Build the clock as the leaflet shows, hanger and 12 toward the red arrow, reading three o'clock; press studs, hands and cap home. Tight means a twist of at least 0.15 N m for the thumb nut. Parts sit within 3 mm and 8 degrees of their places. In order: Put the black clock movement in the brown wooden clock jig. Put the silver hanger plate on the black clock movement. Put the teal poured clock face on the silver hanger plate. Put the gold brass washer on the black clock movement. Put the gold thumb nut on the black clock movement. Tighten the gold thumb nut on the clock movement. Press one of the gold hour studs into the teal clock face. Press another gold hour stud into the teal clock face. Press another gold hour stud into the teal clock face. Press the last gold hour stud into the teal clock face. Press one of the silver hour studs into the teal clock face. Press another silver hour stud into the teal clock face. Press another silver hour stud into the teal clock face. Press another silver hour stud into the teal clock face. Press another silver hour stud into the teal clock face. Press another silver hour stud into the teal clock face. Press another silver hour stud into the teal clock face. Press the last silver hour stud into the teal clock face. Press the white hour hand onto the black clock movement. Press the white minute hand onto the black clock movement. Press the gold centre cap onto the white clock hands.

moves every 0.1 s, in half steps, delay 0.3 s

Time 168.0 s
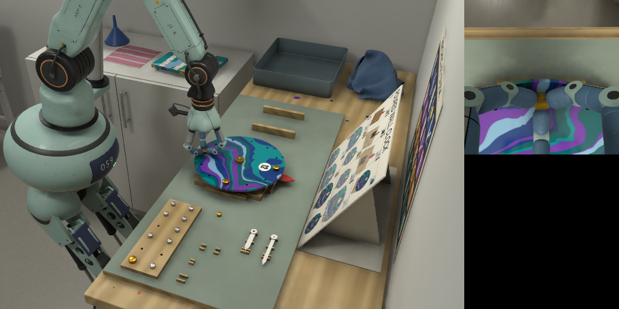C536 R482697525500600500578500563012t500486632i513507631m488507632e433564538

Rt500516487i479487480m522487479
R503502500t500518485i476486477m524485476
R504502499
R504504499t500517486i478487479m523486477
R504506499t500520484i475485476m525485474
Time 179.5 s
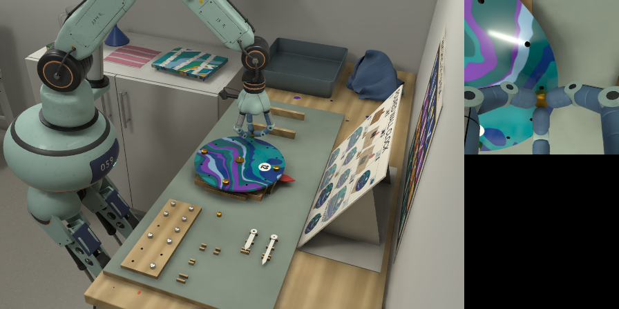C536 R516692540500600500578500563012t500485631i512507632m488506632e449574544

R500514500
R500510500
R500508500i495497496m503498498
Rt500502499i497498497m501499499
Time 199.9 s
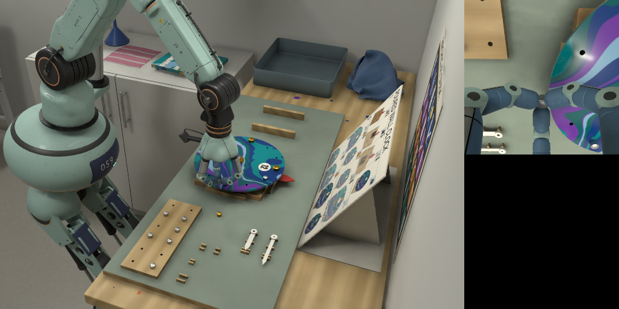C536 R498692486499600500577501564007t500489632i511506633m490506632e443575522

R531500508
R516500504
hold
R500500500
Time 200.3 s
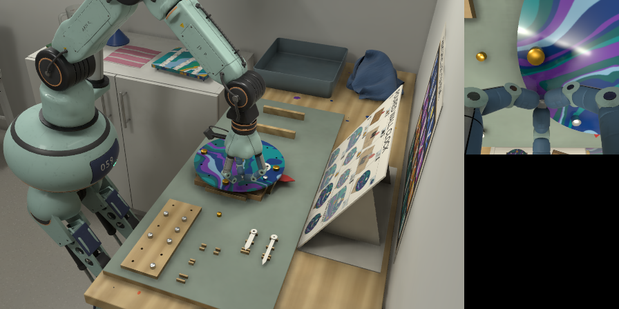C536 R509692489499600500577501563007t500489632i511506633m490506632e447578522

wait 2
R500504500
R500506500
R499510501i494498496m505498497
R500514500
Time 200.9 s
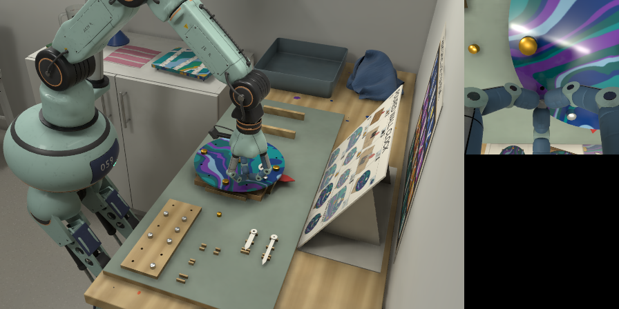C536 R511692489500600500577500564007t500489632i511506633m490506632e448579522

R500516500
R500516500
R500514500
R500510500
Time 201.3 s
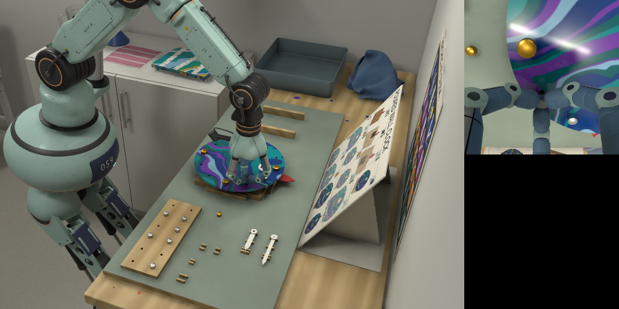C536 R511695489500600500577500564007t500489632i511506632m490506632e449580522

hold
R500502500
hold
hold
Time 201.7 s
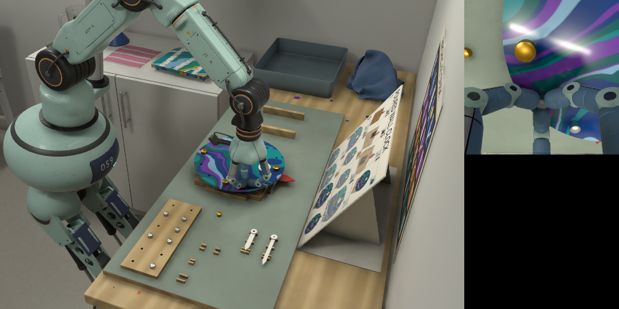C536 R511697489500600500577500564007t500489632i511506632m490506632e450581522

Rt500506496i491496495m508496495
Rt500513490i482490485m517491485
Rt500520483i474485473m526486473
Rt500522480i471484467m528484468
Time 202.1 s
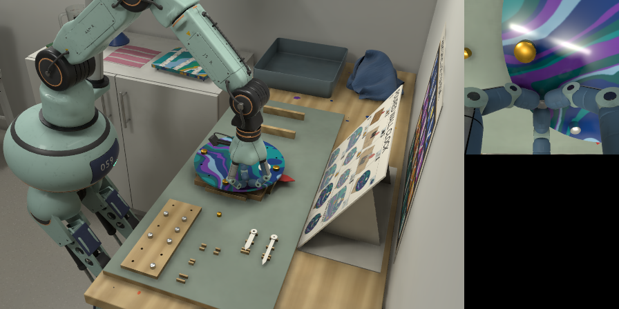C536 R511697489500600500577500564007t500489632i511506632m490506632e450581521

hold
hold
R500500503m528484467
R499502504
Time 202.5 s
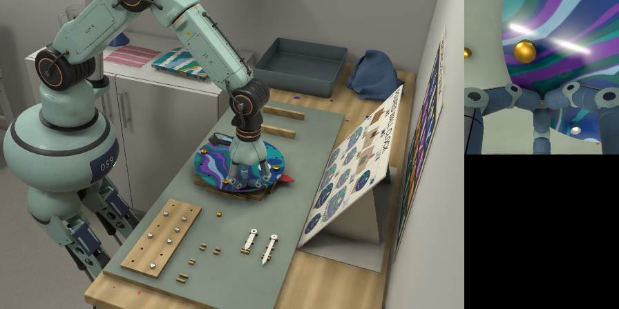C536 R511697489500600500577500564006t500490632i510506632m490506632e450581521

hold
R500504506
R499506507
hold
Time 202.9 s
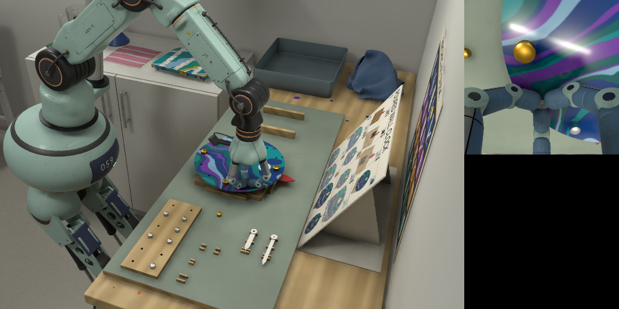C536 R511697490500600500577500563006t500490632i510506632m490506632e450581522

R499510507
R499514507
R499518507
R499522507
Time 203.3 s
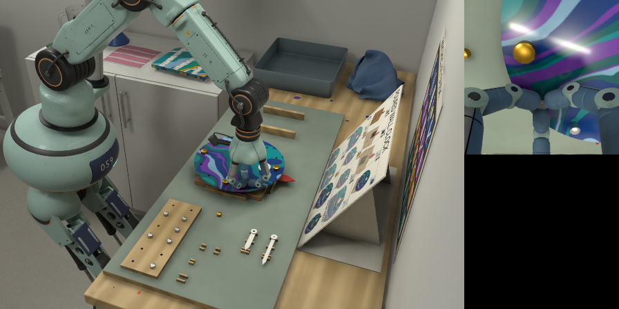C536 R511698490500600500577500563006t500490632i510506632m490506632e450581522

R499524507
R499524507
hold
R497524509
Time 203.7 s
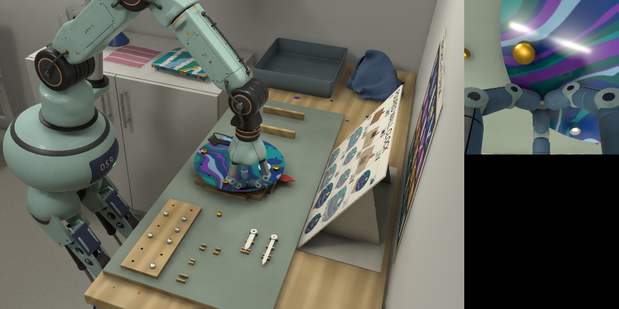C536 R511698490501600499577500563007t500489631i510507632m489506632e450581522

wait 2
R499518507
R499512504
R499508501
R500504500t500517486i477486477m524487477
R500500500t500506496i491494494m510495494
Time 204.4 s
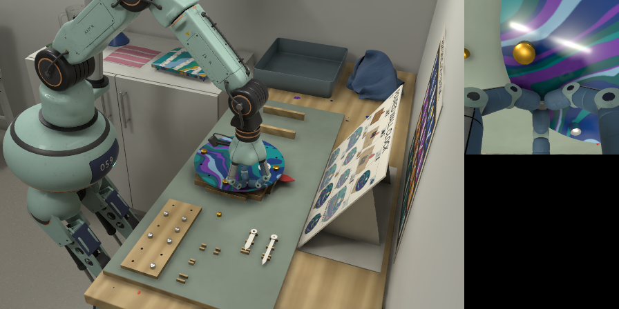C536 R511698490501600499577500564007t500489631i510506632m489505632e450581522

R500498500t500499500i501500500m499500500
R500496500t500497500i502502500m497501500
Rt500496500i503502500m497502500
hold
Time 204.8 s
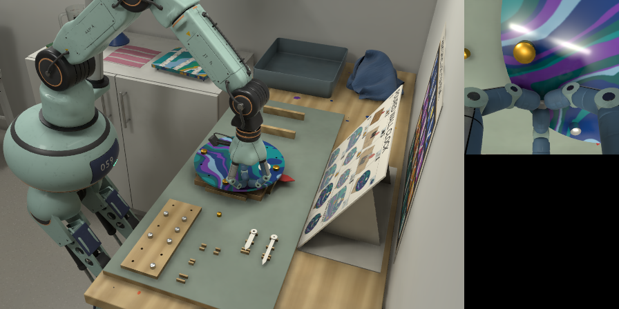C536 R511698490500600500577500564007t500489632i510506633m490505632e450581522

hold
Ri501500500
Rt500499500m499501500
Ri501500500
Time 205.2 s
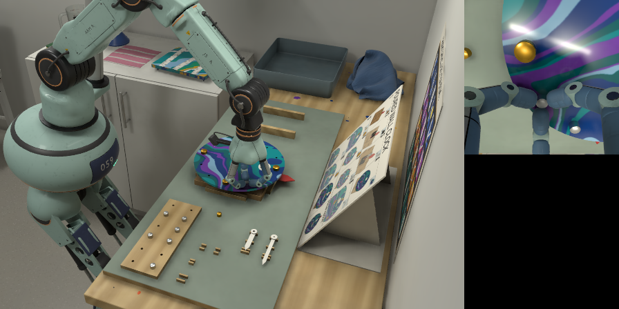C536 R511697490500600500577500564013t500485632i513508633m487507632e450581522

R499490499t500499501
R496480496
R479482485
R459490474
R444494463
R433496454
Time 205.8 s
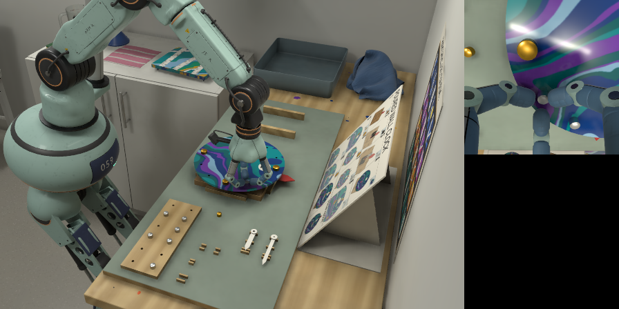C536 R510695489500600500577500564016t500484633i514508633m486508632e449580522

R424498449
R420500447
R419502446
R426502450
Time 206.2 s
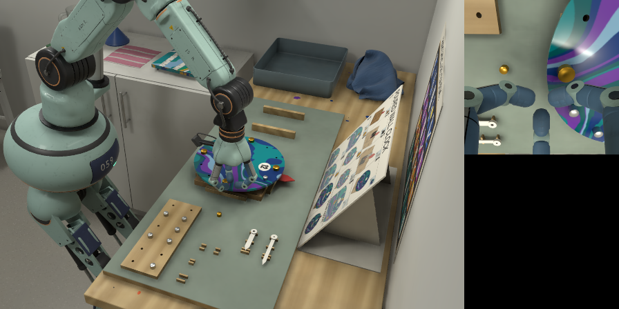C536 R497693480500600500577500564016t500484633i514508633m486508633e441575518

R436504457
R446506464
R463508475
R476510482
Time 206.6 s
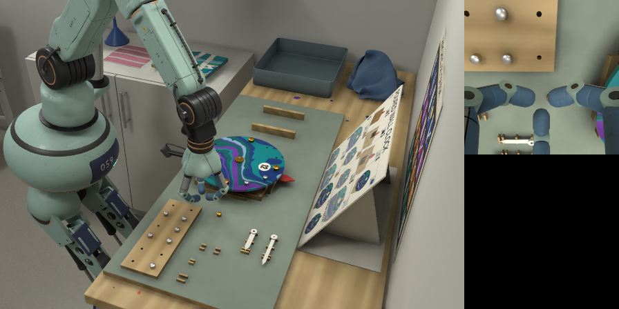C536 R480694469501600500577499564016t500484633i514508633m486508633e434572514

R487508490
hold
R499500501
hold
